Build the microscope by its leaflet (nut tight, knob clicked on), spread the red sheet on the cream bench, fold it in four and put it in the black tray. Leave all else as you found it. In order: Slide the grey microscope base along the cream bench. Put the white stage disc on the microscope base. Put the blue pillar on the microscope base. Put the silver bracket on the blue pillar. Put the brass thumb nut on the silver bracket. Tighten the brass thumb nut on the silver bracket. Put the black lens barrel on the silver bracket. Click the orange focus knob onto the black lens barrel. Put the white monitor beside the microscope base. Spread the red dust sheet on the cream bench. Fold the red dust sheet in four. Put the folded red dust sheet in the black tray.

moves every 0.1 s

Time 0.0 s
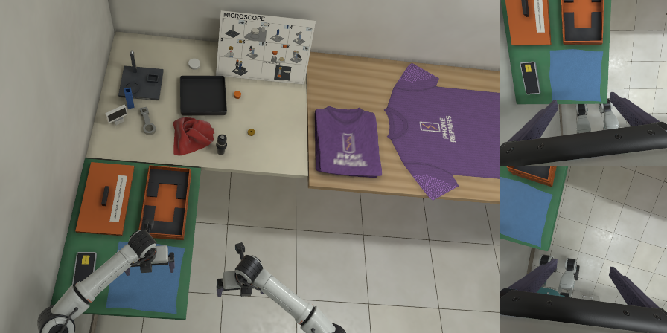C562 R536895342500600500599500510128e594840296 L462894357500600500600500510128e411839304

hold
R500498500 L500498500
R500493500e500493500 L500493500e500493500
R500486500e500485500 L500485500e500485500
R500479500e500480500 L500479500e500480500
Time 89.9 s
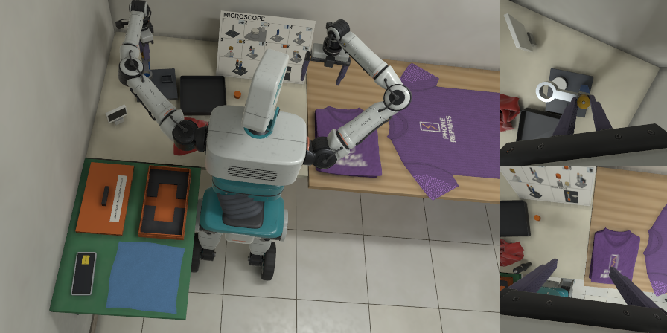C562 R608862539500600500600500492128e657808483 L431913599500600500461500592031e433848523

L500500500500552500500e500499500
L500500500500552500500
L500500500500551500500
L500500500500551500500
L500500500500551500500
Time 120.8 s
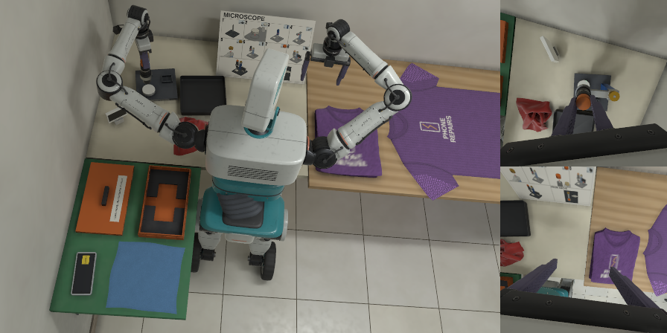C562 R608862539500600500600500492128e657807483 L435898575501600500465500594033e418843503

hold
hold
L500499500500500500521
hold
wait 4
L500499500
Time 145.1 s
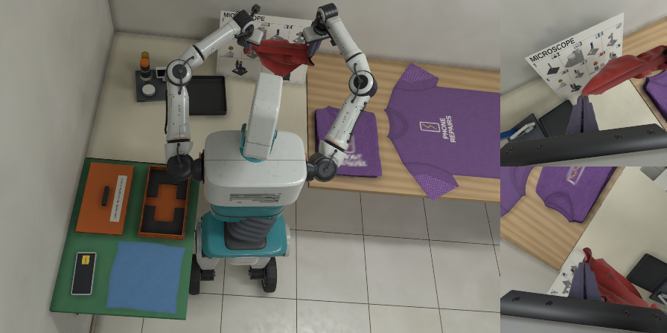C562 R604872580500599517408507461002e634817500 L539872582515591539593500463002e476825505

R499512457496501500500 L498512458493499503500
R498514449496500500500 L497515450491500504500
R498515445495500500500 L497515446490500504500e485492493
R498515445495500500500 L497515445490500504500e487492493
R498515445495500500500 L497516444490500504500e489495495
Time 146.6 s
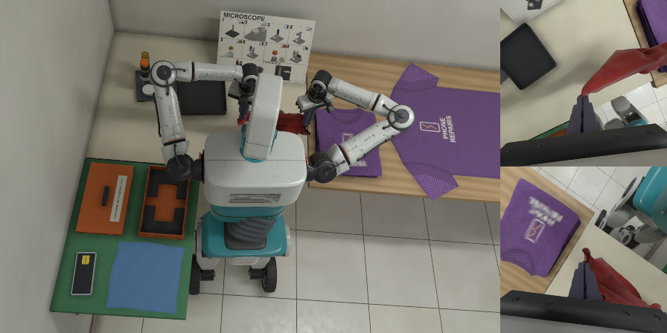C562 R601901515500600499408500461002e666828477 L537901517500600500593500464002e464825503

R501529519e498513515 L501530520e505514508
R501529524 L501529525
R502529527 L501529527
R501529529 L501529527
R501529529 L501529528
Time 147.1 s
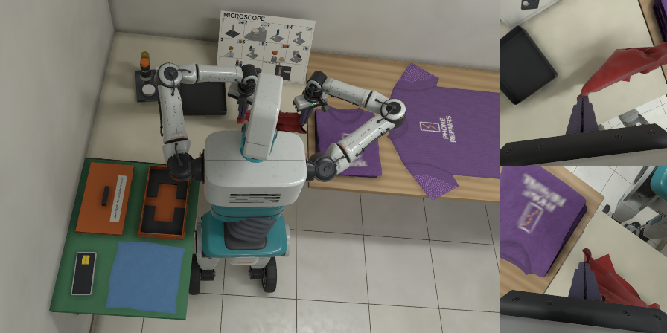C562 R602917527500600499408499461002e662834486 L538917530500600499593500464002e468834508

R502529529e492516518 L500528529
R502528528e492519518 L501529528
R502528528e489514518 L501529528
R501528529 L501528528
R501528528 L501527528
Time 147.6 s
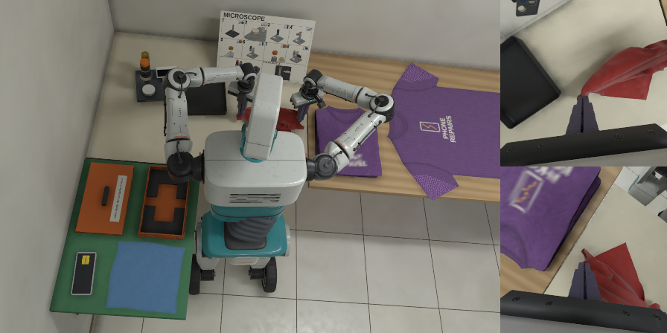C562 R602933542500600499408499461002e656841496 L538933545500600499593500464002e474846512

R501525525 L501525525
R501521522 L500522522
R501518519 L500518519
R501515516 L500515516
R501510512 L500510511
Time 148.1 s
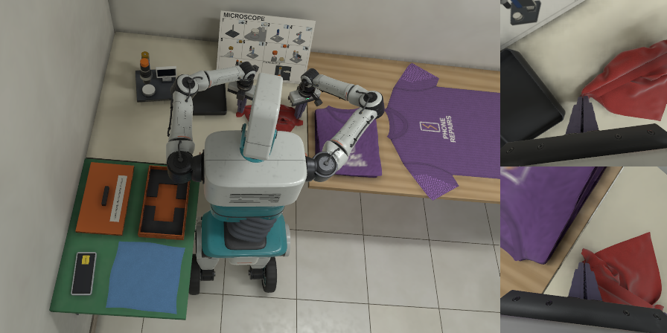C562 R603944554500600499408499461002e650848503 L539944556500600499593500464002e481856514

R501506507 L500506507
R500503503 L500503504
hold
hold
hold
R501500500500500500534
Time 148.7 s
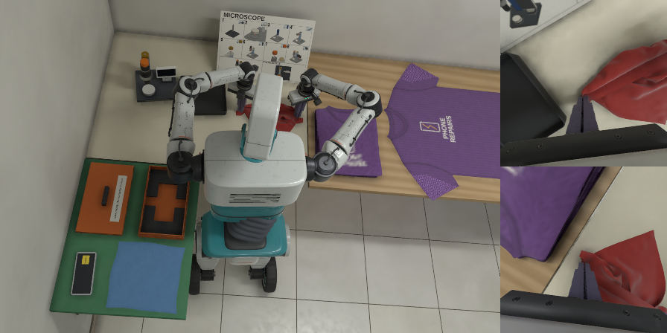C562 R603946555500600500408500461002e649849504 L539946558500600500593500464002e482857514

hold
hold
R500499500
R500494500
R499487500500501500500
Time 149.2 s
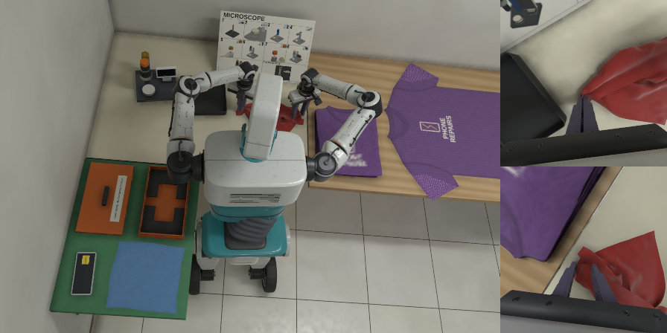C562 R603945555500600500408500461036e649848504 L539946558500600500593500464002e482857514

R499480500
R500476500
R500478500
R500483500
R500491500
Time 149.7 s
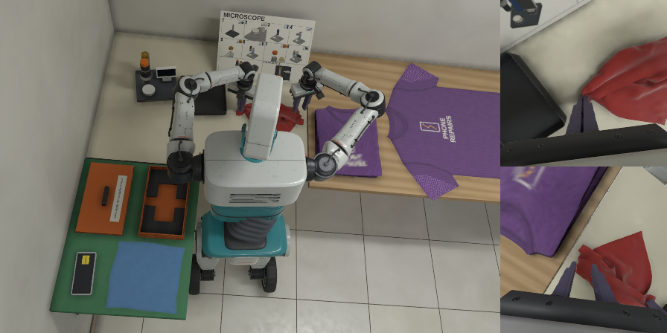C562 R603934555500600500407500462036e651844502 L539946558500600500593500464002e482857514

hold
hold
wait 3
R500501499
hold
hold
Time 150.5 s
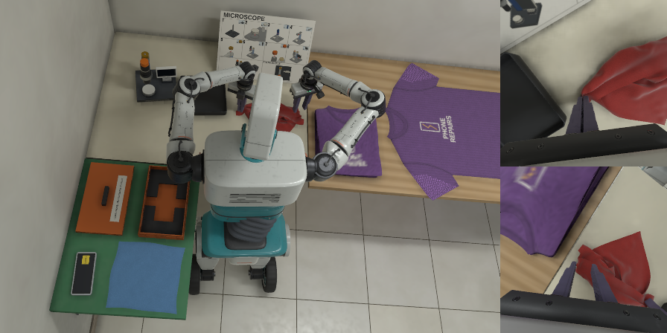C562 R603934555500600500407500462036e651844502 L539946558500600500593500464002e482857514

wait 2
R500499500
R500494500
R498489498
R491488489500502500500e500490497
R483492479500505500500
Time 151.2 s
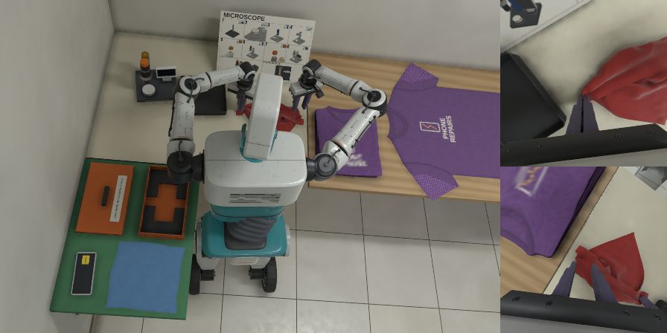C562 R600930552500600500407500464036e651841501 L539946558500600500593500464002e482857514

R476502469500508500500
R471511463500510500500
R469515460500510500500
R469515461500510500500
R471514462499509500500e486497510
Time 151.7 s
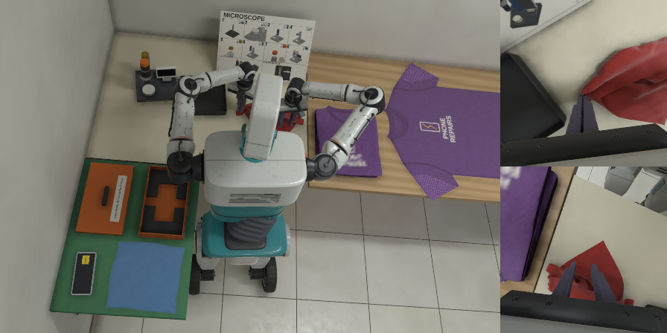C562 R584936532500600501402500481036e649840502 L539946558500600500593500464002e482857514

R473513465499509500500
R479510473500507500500
R487507483500504501500
R494503492499502501500
hold
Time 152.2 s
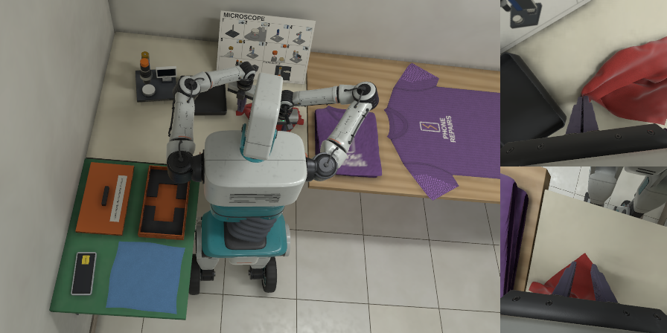C562 R577940521500600500400500490036e643839507 L539946558500600500593500464002e482857514

hold
hold
R500504500
R500508499
R500513499
